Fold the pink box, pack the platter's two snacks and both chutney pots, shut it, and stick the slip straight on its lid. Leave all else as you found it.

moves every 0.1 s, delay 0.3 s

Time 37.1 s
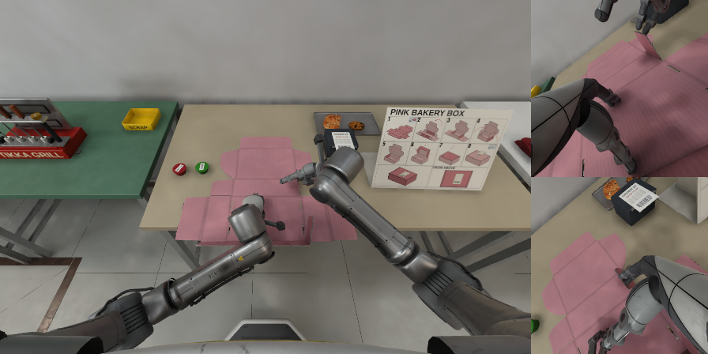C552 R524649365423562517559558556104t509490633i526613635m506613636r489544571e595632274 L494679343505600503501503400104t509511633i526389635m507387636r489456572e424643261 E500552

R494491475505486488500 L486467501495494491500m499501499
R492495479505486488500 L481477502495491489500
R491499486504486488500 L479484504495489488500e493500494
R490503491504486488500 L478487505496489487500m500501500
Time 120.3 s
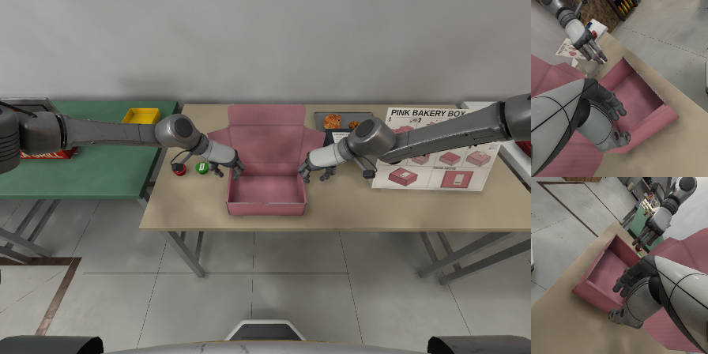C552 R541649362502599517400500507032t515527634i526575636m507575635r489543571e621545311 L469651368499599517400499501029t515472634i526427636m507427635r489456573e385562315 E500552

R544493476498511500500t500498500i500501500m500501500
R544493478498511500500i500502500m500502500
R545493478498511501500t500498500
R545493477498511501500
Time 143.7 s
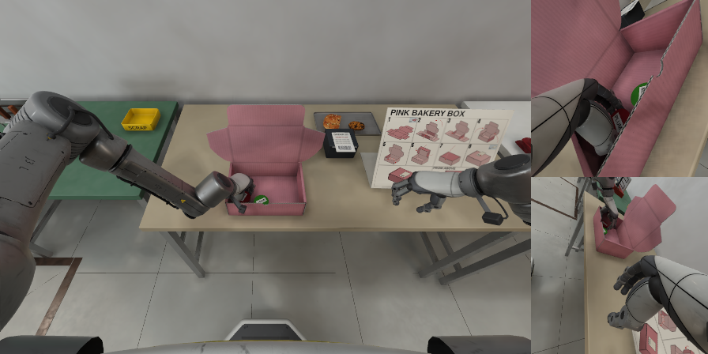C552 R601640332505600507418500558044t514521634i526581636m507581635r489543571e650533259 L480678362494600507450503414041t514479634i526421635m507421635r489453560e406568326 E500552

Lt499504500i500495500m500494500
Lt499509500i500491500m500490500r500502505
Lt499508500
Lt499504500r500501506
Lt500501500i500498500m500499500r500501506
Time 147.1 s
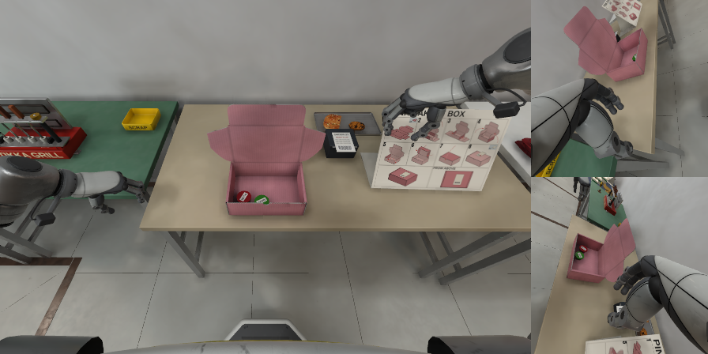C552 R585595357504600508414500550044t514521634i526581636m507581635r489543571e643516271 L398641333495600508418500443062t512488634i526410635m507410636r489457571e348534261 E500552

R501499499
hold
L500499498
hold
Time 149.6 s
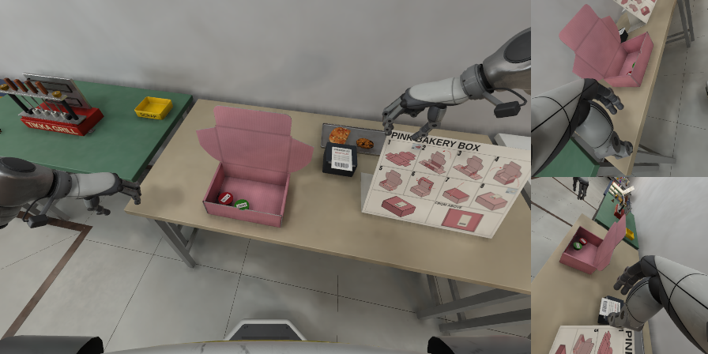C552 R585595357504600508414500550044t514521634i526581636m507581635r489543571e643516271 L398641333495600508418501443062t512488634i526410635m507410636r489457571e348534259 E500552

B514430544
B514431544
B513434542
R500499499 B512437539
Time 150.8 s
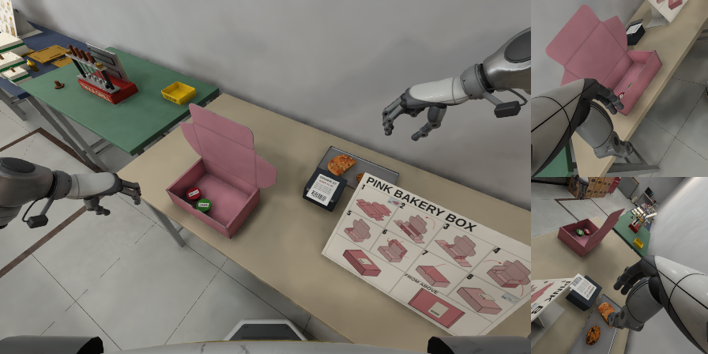C552 R585595356504600508414500550044t514521634i526581636m507581635r489543571e642515270 L397641332495600508418500443062t512488634i526410635m507410636r489457571e347534259 E500552

B501491506
hold
hold
hold
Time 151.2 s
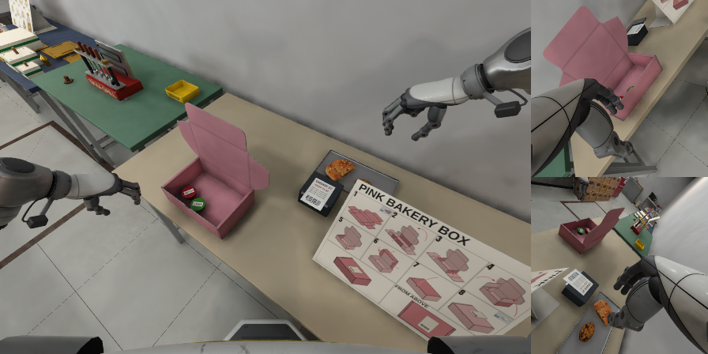C552 R585595356504600508414499550044t514521634i526581636m507581635r489543571e642515270 L397641332495600508418500443062t512488634i526410635m507410636r489457571e347534259 E500552

hold
hold
hold
hold
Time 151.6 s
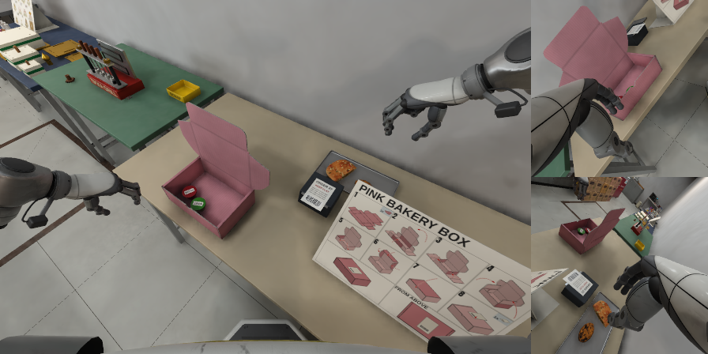C552 R585595356504600508414500550044t514521634i526581636m507581635r489543571e643516271 L398641332495600508418501443062t512488634i526410635m507410636r489457571e348534259 E500552

hold
hold
R503513504500502500500t500498500i500502500m500502500
R506528509500503500500t500499500i500500499m500501500
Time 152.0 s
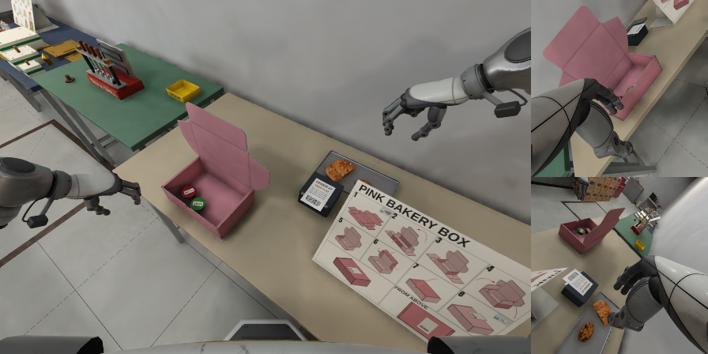C552 R585595356504600508414500550044t514521634i526581636m507581635r489543571e643515270 L398641332495600508418500443062t512488634i526410635m507410636r489457571e348534259 E500552

R507535511500503501500t499496500i500504500m500504500
R507534511501504501500t500499500i499500500m500501500
R507533511501504500500t499496500i500504500m500503500
R507533510501504500500t500499500i500501500m500500499
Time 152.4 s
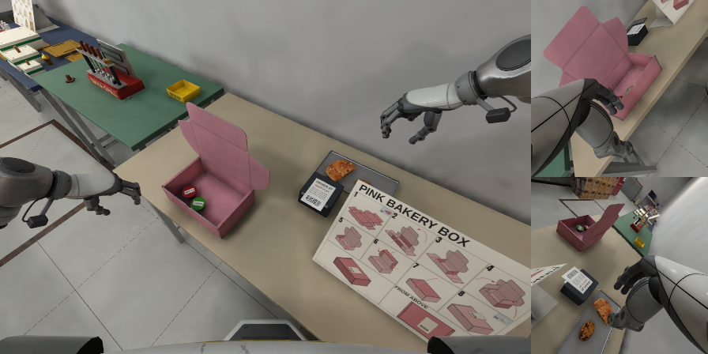C552 R586601359505600508415500552046t514520634i526582636m507582635r489543571e643518274 L398641332495600508418500443062t512488634i526410635m507410636r489457571e348534259 E500552

R507532510501504500500t499496500i500504500m500504500
R507533511501503500500t500499500i500501500m500501500
R507533511501503500500t499496500i500504500m500504501
R507533511501504500500t500499500i500501500m500501500
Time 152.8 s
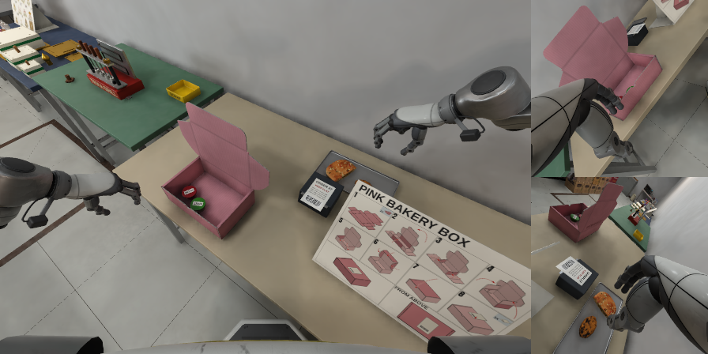C552 R589616364504600507418499557051t513517634i526585636m507585635r489543571e642525279 L398641332495600508418500443062t512488634i526410635m507410636r489457571e348534259 E500552

R506533511501504500500t499496500i500504500m500504500
R506533511501504500500t500499500i500501500m500501500
R507535510501504500500t499496500i500504500m500504500
R507538510501504501500t500499500i500501500m500501500
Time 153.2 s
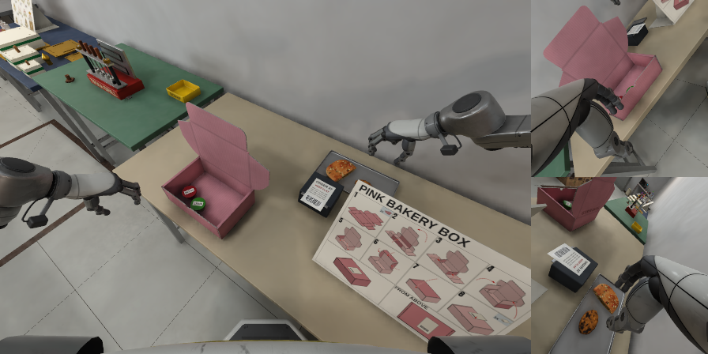C552 R592631369504600507421499561057t513514634i526588636m507588636r489543571e641535285 L398641332495600508418500443062t512488634i526410635m507410636r489457571e348534259 E500552

R505543507t499495500i500504500m500504500
R503545504501501500500t499493500i500507500m500507500
R501529501t498490499i500510500m500510500
R500509500
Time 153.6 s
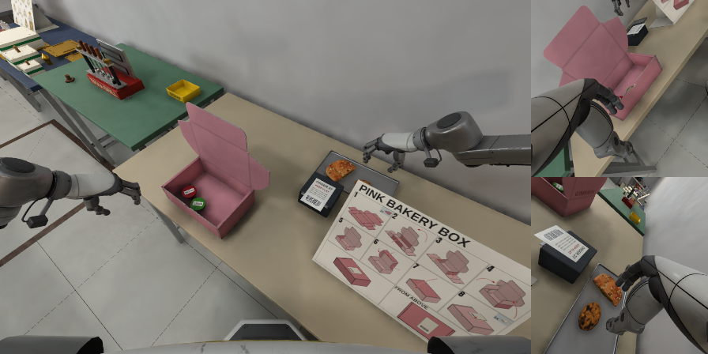C552 R595647374504600507425498566063t512511634i526591636m507591635r489543571e639548289 L398641332495600508418500443062t512488634i526410635m507410636r489457571e348534259 E500552

R500499499
hold
R500501499
R499514499
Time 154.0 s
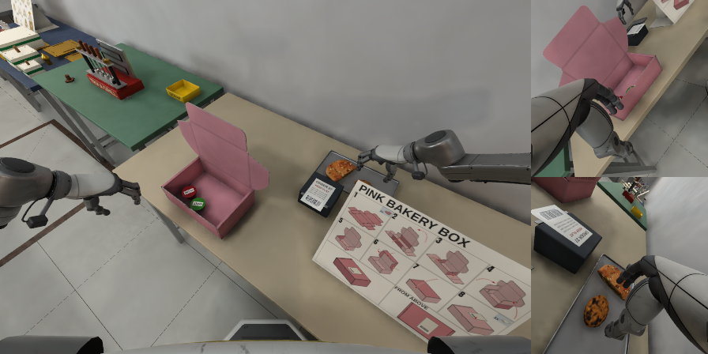C552 R596659375503600508425498566081t511503634i526600636m507600635r489543571e638559291 L398641332495600508418500443062t512488634i526410635m507410636r489457571e348534258 E500552

R498527499
R498530499
R499526499501499500500
R499521499
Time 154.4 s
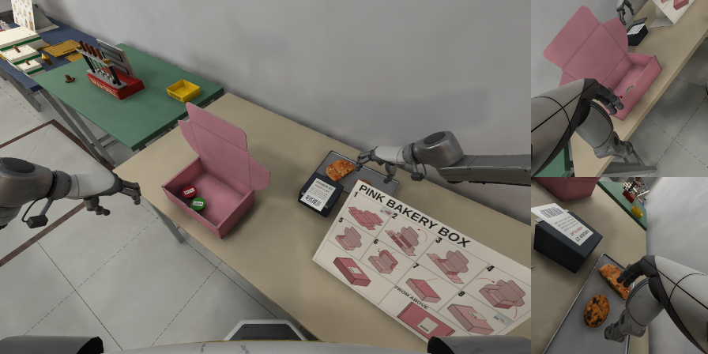C552 R596662375504600508425498566083t511501634i526601636m507601635r489543571e638561291 L398641332495600508418500443062t512488634i526410635m507410636r489457571e348534259 E500552

R499517499
R500515499
R500513499
R501508498
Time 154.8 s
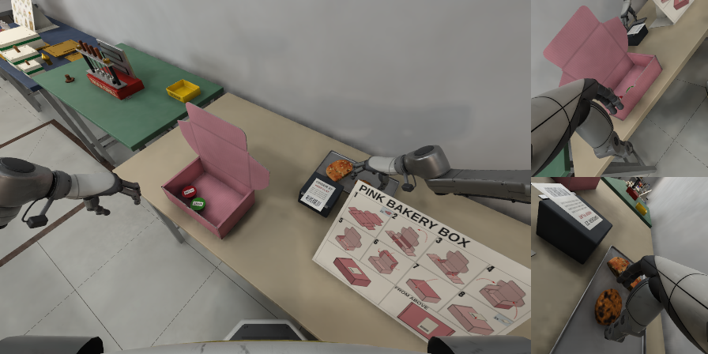C552 R595674375503600508424497565083t511501634i526601636m507601635r489543571e635572291 L398641332495600508418500443062t512488634i526410635m507410636r489457571e348534259 E500552

R500502499
hold
Rt501503501i500499500m500498500
Rt501507501i500496500m500495500
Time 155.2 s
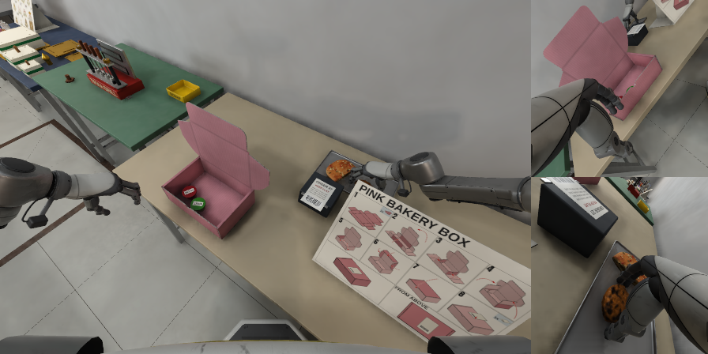C552 R595679375504600508425497566084t510501633i526601636m507601635r489543571e633577291 L398641332495600508418500443062t512488634i526410635m507410636r489457571e348534259 E500552

Rt502510501i500492500m500492500
Rt502512500i500490500m500490500
Rt502511500i500489500m500489500
Rt500501500i500489500m500497500
Rt500502500i500501500m500499500
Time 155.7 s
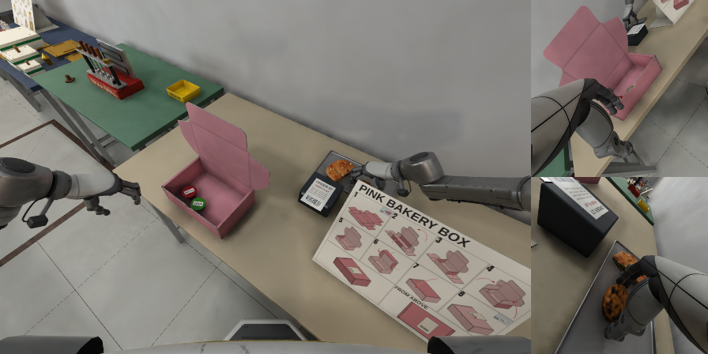C552 R595679375504600508425498566077t511503634i526597636m507596635r489543571e633577292 L398641332495600508418500443062t512488634i526410635m507410636r489457571e348534259 E500552

Rt500507500i499501500m500499499r500501498
Rt500508500r500500497
Rt501508500i500498499m500497499r500500497
Rt500508500i500497500m500496500r500500497
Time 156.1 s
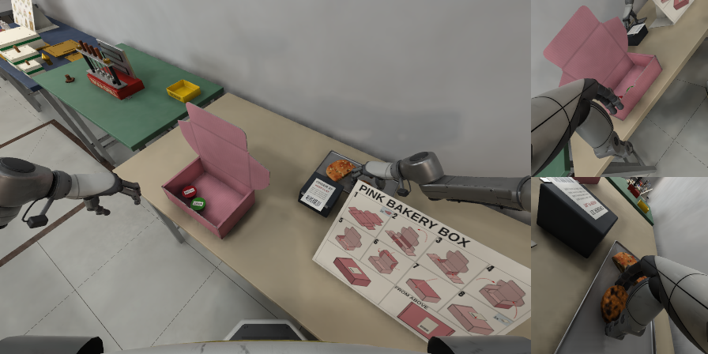C552 R595679376504600508425497566069t511505634i526589636m507591636r489543571e633577291 L398641332495600508418500443062t512488634i526410635m507410636r489457571e348534259 E500552

Rt500508500r500500497
Rt500508500i500497500m500496500r500500497
Rt500508500r500501497
hold
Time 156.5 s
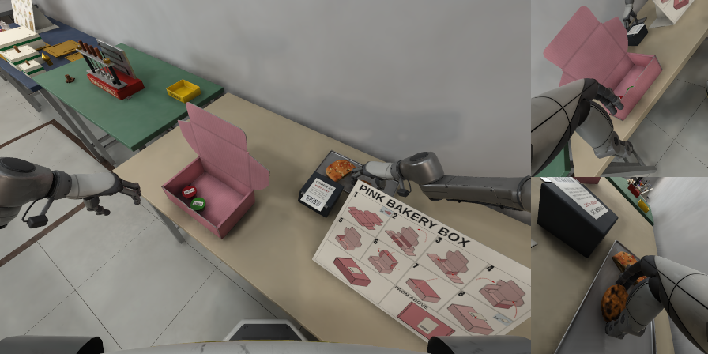C552 R595679375504600508425498566068t511507634i526590635m507591635r489544568e633577292 L398641332495600508418500443062t512488634i526410635m507410636r489457571e348534259 E500552

hold
R500495499t500508500m500496499r500501499
R500488499
R500480499t500508500r500501499
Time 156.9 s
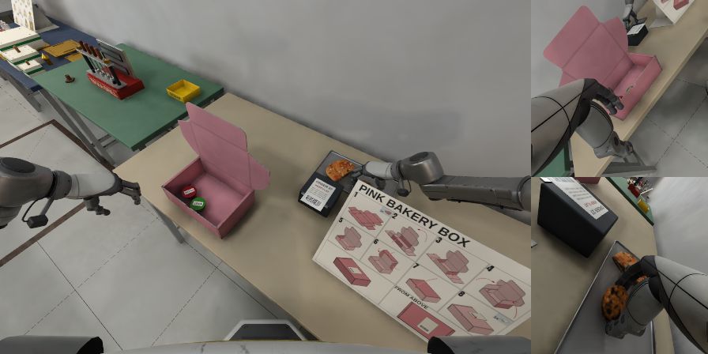C552 R595679375504600508425498566067t511507634i526590635m507591635r489545564e633577292 L398641332495600508418500443062t512488634i526410635m507410636r489457571e348534259 E500552

R500476499
R500483499
hold
hold
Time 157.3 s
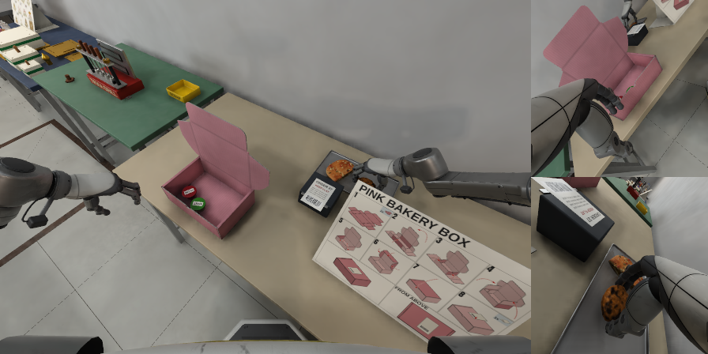C552 R595673375504600509425497566066t512508634i526590635m507591635r489546563e635573291 L398641332495600508418500443062t512488634i526410635m507410636r489457571e348534259 E500552

hold
Rt500507500
Rt500507500
R499486499t500507500
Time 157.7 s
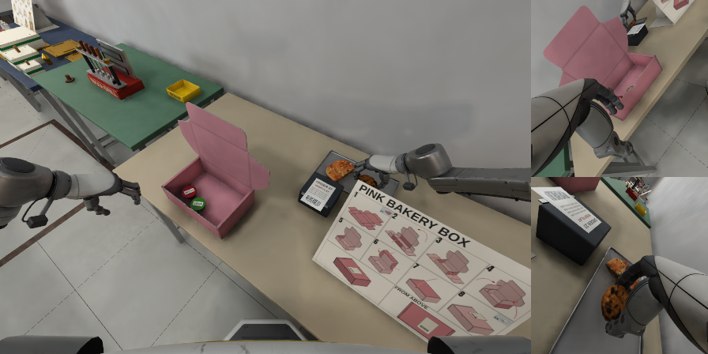C552 R595671375504600508425497566066t512508634i526590635m507591635r489546563e636569291 L398641332495600508418500443062t512488634i526410635m507410636r489457571e348534259 E500552

R498464500500501500500t500507500
R490451502500504500500t500507500
R476454505499509500500t500507500
R462463510499514500500t500507500
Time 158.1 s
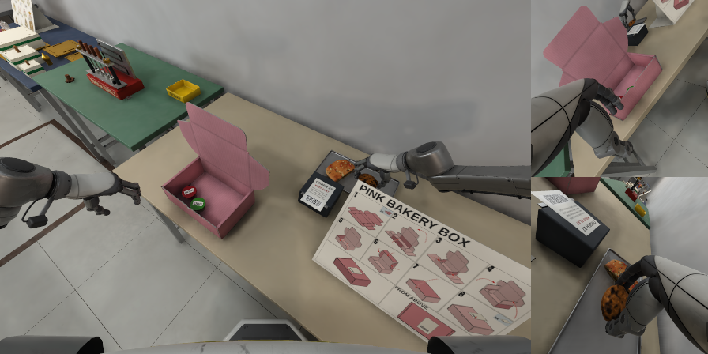C552 R595667375504600509425497566066t512508634i526590635m507591635r489546563e636568291 L398641332495600508418500443062t512488634i526410635m507410636r489457571e348534259 E500552

R454471513499517501500t500507500
R450476512499518501500t500507500
R449477510500518500500t500507500
R450478504500517500500t499507500
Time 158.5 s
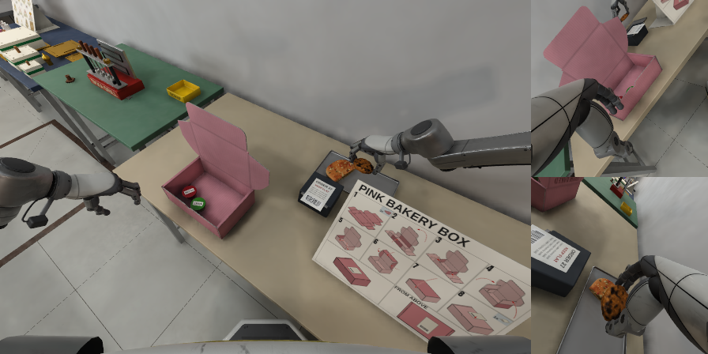C552 R583649379505600507436497577066t512508634i526590635m507591635r489546563e634548297 L398641332495600508418500443062t512488634i526410635m507410636r489457571e348534259 E500552

R450481494500516500500t499507500i500497500e459473526
R452486481500513500500t499507500e473487516
R456491468500509499500t499507500e487502509
R461495460500505499500t499507500e500515504
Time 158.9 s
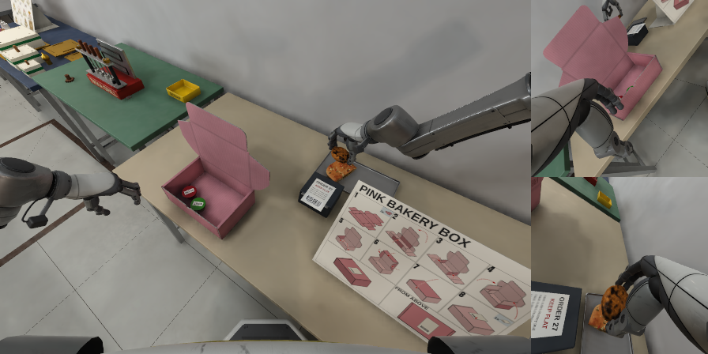C552 R561640382505600506459497591066t512508634i526590635m507591635r489546563e616529312 L398641332495600507418500443062t512488634i526410635m507410636r489457571e348534258 E500552

R466499456500503500500t499507500e506525502
R469500454500502500500t499507500e502524504
R469500453t499507500e490516509
R468499454500501500500t499507500
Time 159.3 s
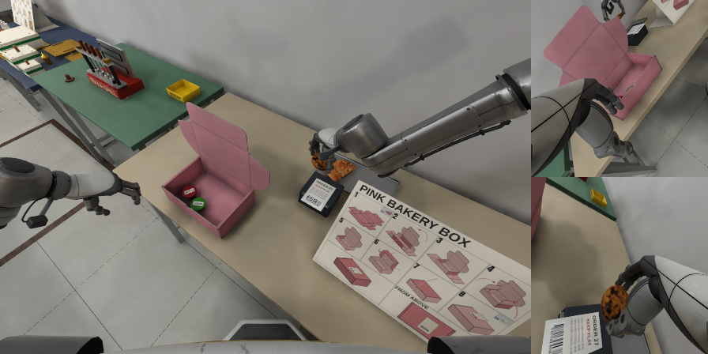C552 R543637369506600505470497595066t512508634i526589635m507591635r489546563e610528317 L398641332495600508418501443062t512488634i526410635m507410636r489457571e348534259 E500552

R468500454500502500500t499507500
R469500453t499507500e472514517
R470500454499501500500t499507500e468513518
R467500456499501500500t499507500e461516519
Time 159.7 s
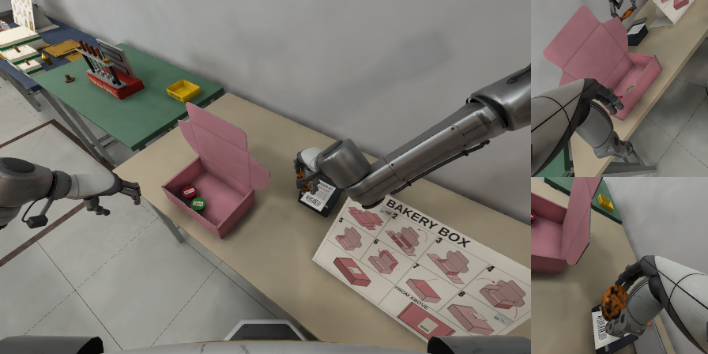C552 R529636349506600505473497596066t512508634i526589635m507591635r489546563e607536320 L398641332495600508418500443062t512488634i526410635m507410636r489457571e348534259 E500552

R462501461500501500500t499507500e451519519
R456502473t499507500e445517517
R450503491500499500500t499507500e446512513
R450504508499498500500t499507500e452505509
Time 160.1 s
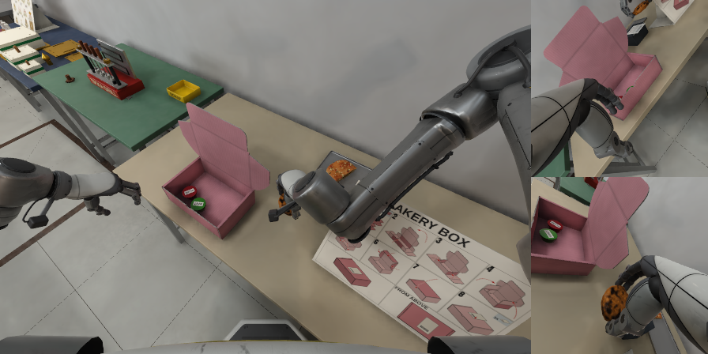C552 R514637330506600504475497597066t512508634i526589635m507591635r489546563e593543328 L398641332495600508418500443062t512488634i526410635m507410636r489457571e348534259 E500552

R454505522499497500500t499507500e463500505
R457504530500497500500t499507500e468500503
R458503534501496501500t499507500e469500502
R458503535501496501500t499507500e472501500
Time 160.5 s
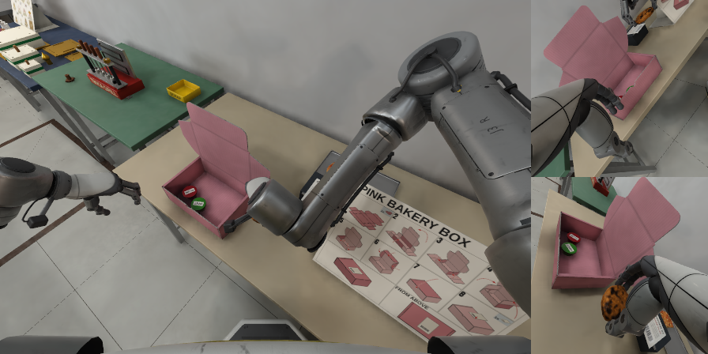C552 R493639329507600504474498596066t512508634i526589635m507591635r489546563e571549334 L398641332495600508418501443062t512488634i526410635m507410636r489457571e349534259 E500552

R458504536501497501500t499507500e471503499
R458504536501497501500t499507500
R459504535501496501500t499507500
R459503536501496501500t499507500e467507495
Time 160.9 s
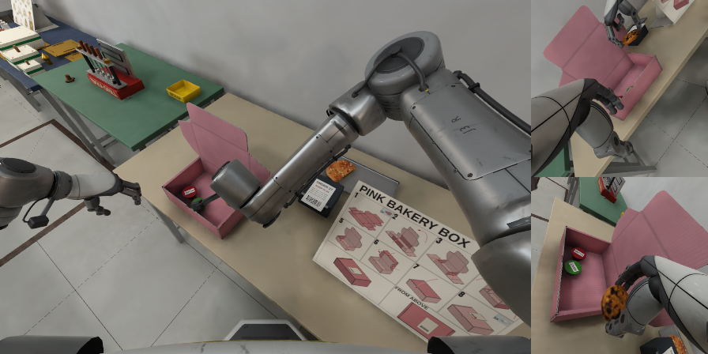C552 R474642343508600504469498595066t512508634i526589635m507591635r489546563e557549334 L398642332495600508418500443062t512488634i526410635m507410636r489457571e348534259 E500552

R459503536501497501500t499507500
R458503536501497501500t499507500
R458504536502496501500t499507500
R468501528502497501500t499507500
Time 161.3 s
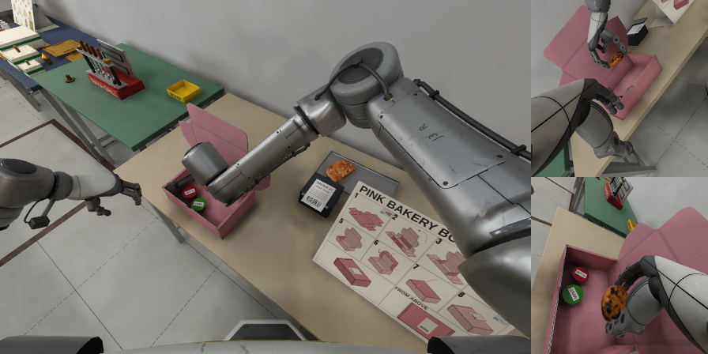C552 R456645358508600504464499593066t512508634i526589635m507591635r489546563e543552333 L398642332495600508418500443062t512488634i526410635m507410636r489457571e349534259 E500552

R487499514t499507500e484504494
Rt499507500e495500499
Rt499507500
Rt499507500
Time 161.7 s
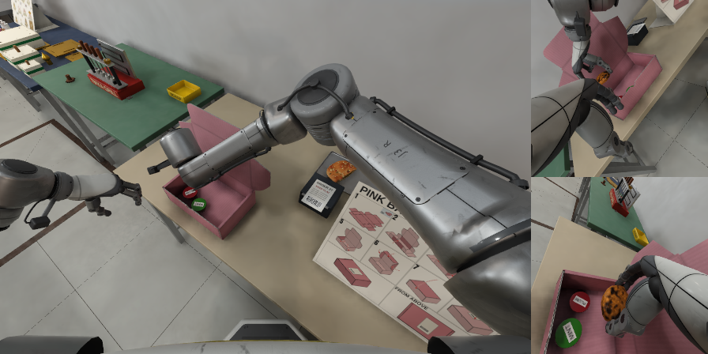C552 R440647370508600504461499592066t512508634i526589635m507591635r489546563e528558328 L399642332495600508418501443062t512488634i526410635m507410636r489457571e349534259 E500552

R501499500t499507500
R501502501t499507500
R506517507t499507500m500496500
R512533513t499507500
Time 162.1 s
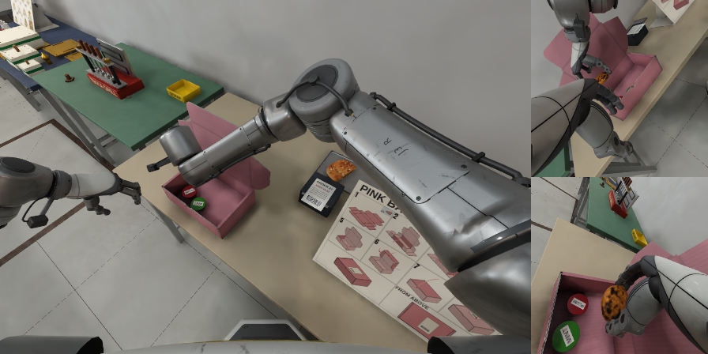C552 R440645371507600506461498592066t512508634i526589635m507591635r489546563e526556328 L398641332495600508418500443062t512488634i526410635m507410636r489457571e349533259 E500552

R510542511t499507500
R505544505t499507500e498553486
R502542500t499507500e500559481
R502537498t499507500e497551480
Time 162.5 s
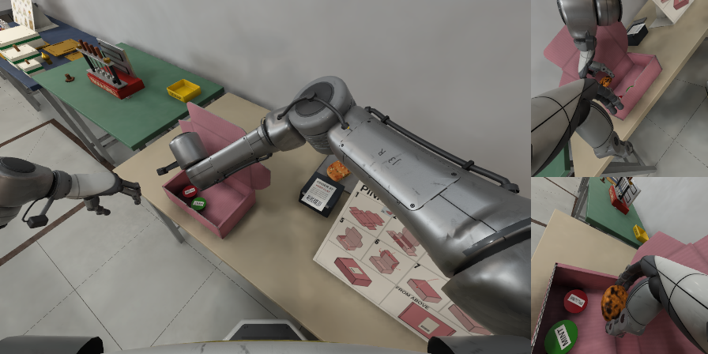C552 R443655376507600505461498592066t512508634i526589635m507591635r489546563e527562328 L398641332495600508418501443062t512488634i526410635m507410636r489457571e349534259 E500552

R502527498t499507500e494534483
R501517498t499507500
R502513499t499507500
R501512499t499505500i500498500m500497500
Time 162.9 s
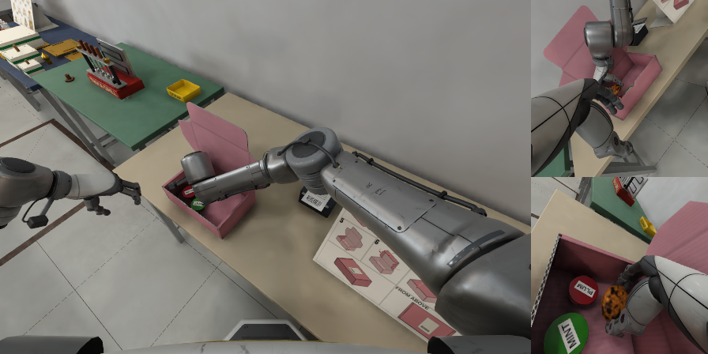C552 R443673376507600505461498592066t512508634i526589635m507591635r489546563e527583321 L398641332495600508418501443062t512488634i526410635m507410636r489457571e349533259 E500552

R501506499t500502500i500499500m500499500
Rt500499500i500501500m500501500
hold
Rt500499500i500501500m500501500
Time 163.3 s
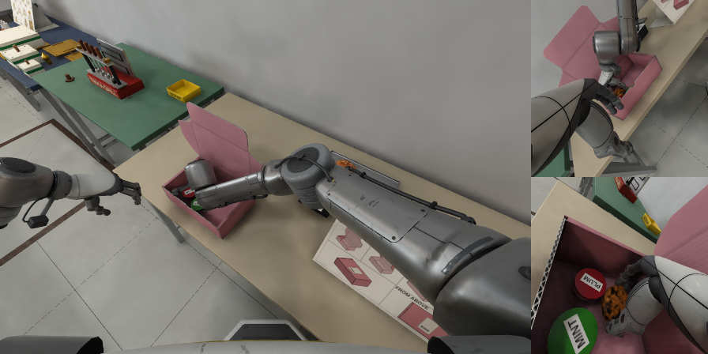C552 R443679376507600505461498592066t512508634i526589635m507591635r489546563e525590317 L398641332495600508418500443062t512488634i526410635m507410636r489457571e349534259 E500552

Rt500499500i500501500m500501500
Rt500497500i500503500m500503500
Rt499494500i500507500m500507500r500499502
Rt499496500i500507500r500498505
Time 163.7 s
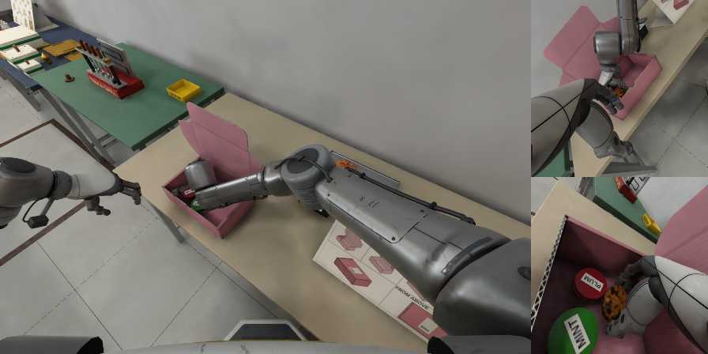C552 R443679376507600506460498592069t511507634i526591635m507592636r489546563e525590317 L398641332495600508418501443062t512488634i526410635m507410636r489457571e349534259 E500552

Rt500498500r500498506
Rt500501500r500499505
Rt500502500m499500500r500500504
Ri499500500
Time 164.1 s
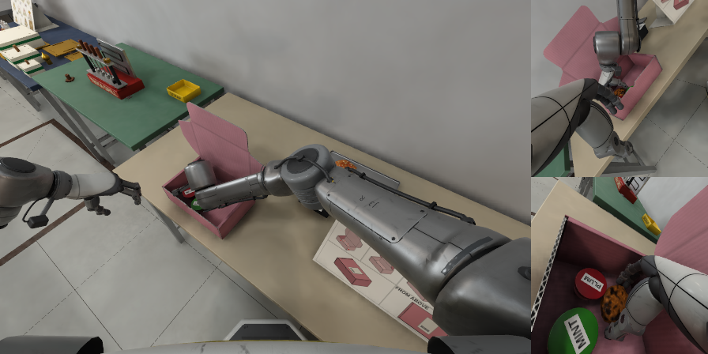C552 R443679376507600506460498592081t511501634i526598635m507599636r489544566e525590317 L398641332495600508418501443062t512488634i526410635m507410636r489457571e349534259 E500552

hold
hold
hold
R502499499
R503500499
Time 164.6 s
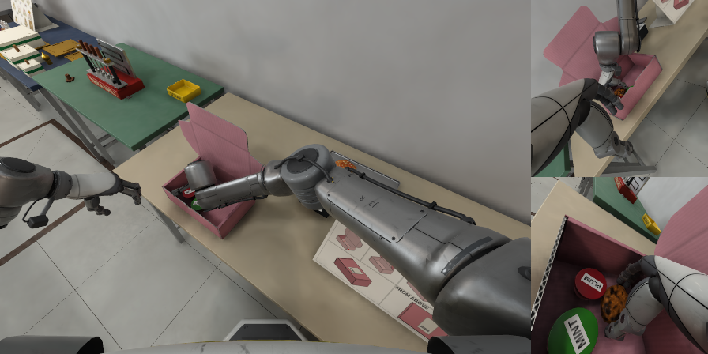C552 R443679376507600506460498592080t511503634i525599635m507599636r489544571e525590317 L398641332495600508418501443062t512488634i526410635m507410636r489457571e349534259 E500552

hold
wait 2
R501475499
R501452499e513468520
R501442498e513460522
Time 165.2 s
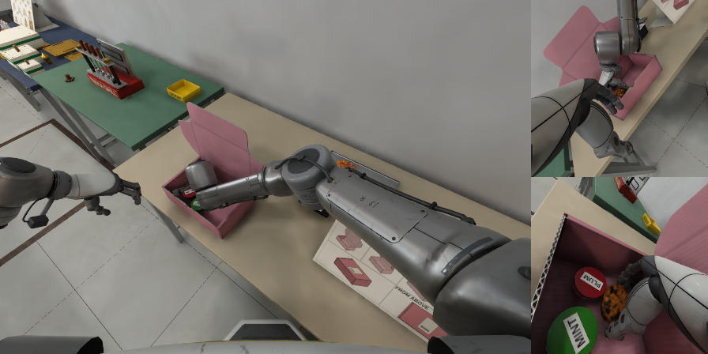C552 R444679376507600506460497592080t511503634i525599635m506599636r489544571e525591317 L398641332495600508418501443062t512488634i526410635m507410636r489457571e349534259 E500552

R500444494e510463517
R503451483e512469514
R509461472500501499500e515474512
R523475466499502500500
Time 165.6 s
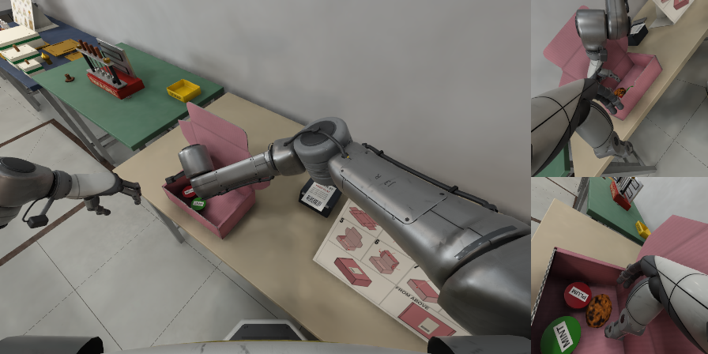C552 R443660376507600506461497592079t511503634i525599635m506599636r489544571e530580324 L398641332495600508418501443062t512488634i526410635m507410636r489457571e349533259 E500552

R537486465499503500500
R544491465499503500500
R545492464499503500500t500499500i500501500m500501500e537495505
R544492463499503499500e535495503
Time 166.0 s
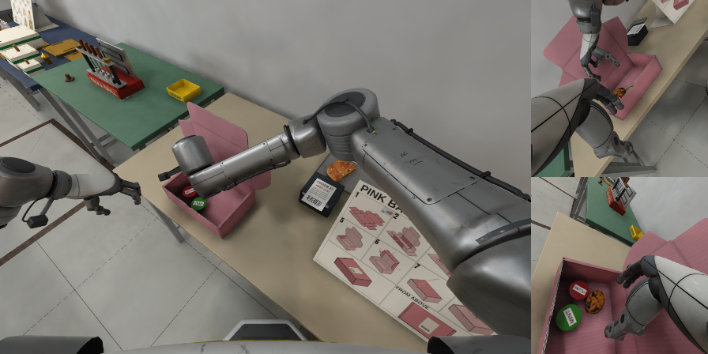C552 R450646364506600506462497593079t511503634i525599635m506599636r489544571e540569330 L399641332496600508418501443062t512488634i526410635m507410636r489457571e349533259 E500552

R544492464499503499500e533497501
R544493464499504499500e534498500
R545493464499504499500t500499500i500501500e532500498
R545493464499503499500e532499497
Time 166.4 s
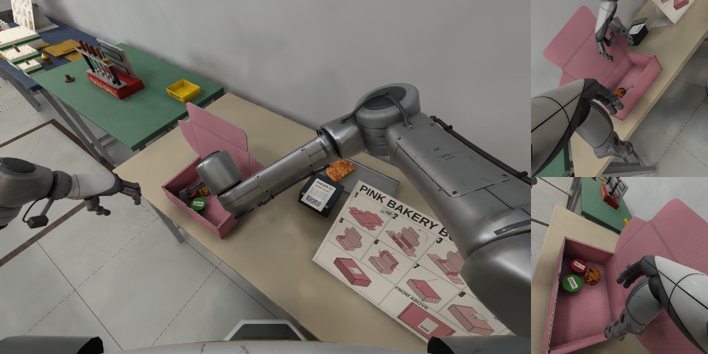C552 R468643349506600506467496594081t511503634i525599635m506600636r489544571e557567332 L398641332495600507418500443062t512488634i526410635m507410636r489457571e348534259 E500552

R545493464499503500500e531500495
R547493467499503500500e534500493
R549493473499503499500i500501500m500501500e538499491
R551494488e546493488
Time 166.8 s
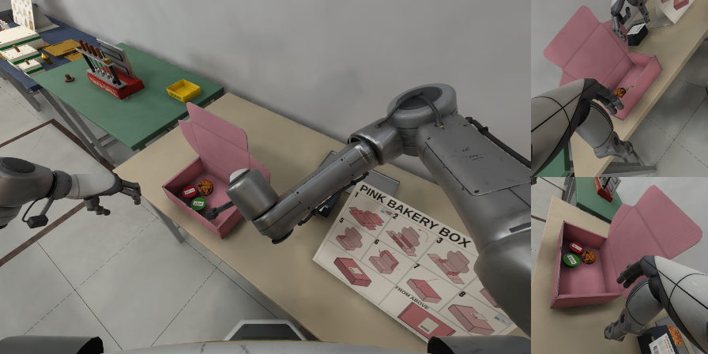C552 R487640334506600505471497596082t511502634i525600635m506600636r489544571e572567331 L398641332495600508418501443062t512488634i526410635m507410636r489457571e348534259 E500552

R552495504499502499500e552483485
R548496522e552475483
R542498535500499500500t500499500m500501500e546473481
R536498542
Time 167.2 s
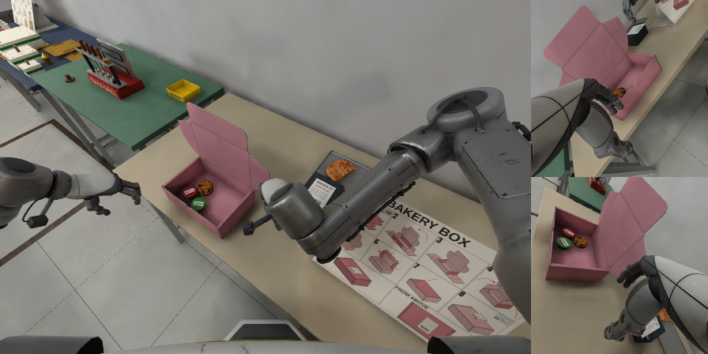C552 R504638326506600505474497597083t511502634i525601635m507600636r489544571e590567327 L398641332495600508418501443062t512488634i526410635m507410636r489457571e348534259 E500552

R533498544500498500500
R533499544
R533499545501499500500i500501500e519483487
R533499545501499500500
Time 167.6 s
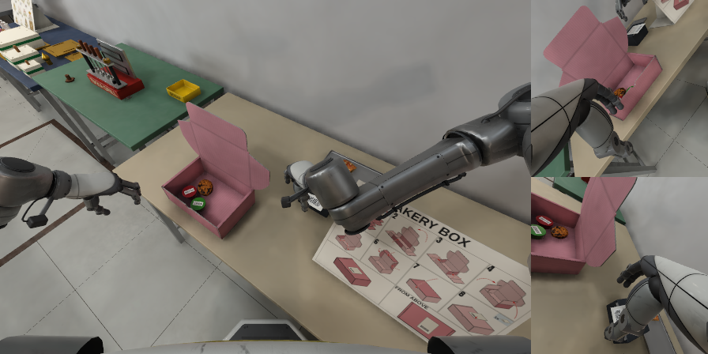C552 R524637342506600504474498596084t510501634i525601635m507601636r489544571e609556319 L398641332495600508418500443062t512488634i526410635m507410636r489457571e348534259 E500552

R533499545500498500500
R533500544500498500500
R533500544501498501500t500499500m500501500e506491495
R534502542501497501500
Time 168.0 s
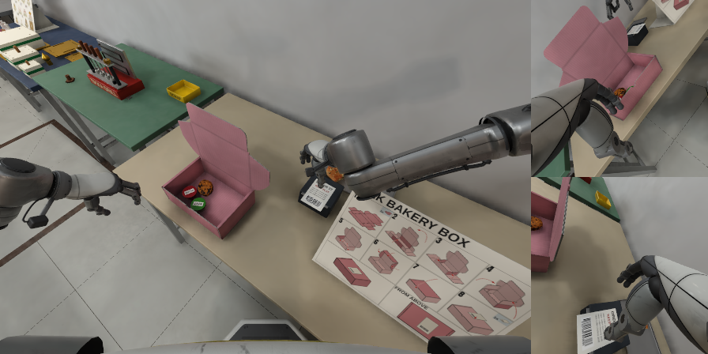C552 R538637362506600504471498596085t510501634i525602635m507601636r489544571e619549313 L398641332495600508418500443062t512488634i526410635m507410636r489457571e348534259 E500552

R537504540501495501500
R539510536500492501500
R542516532500490502500t500499500i500501500m500501500
R543521527500487503500
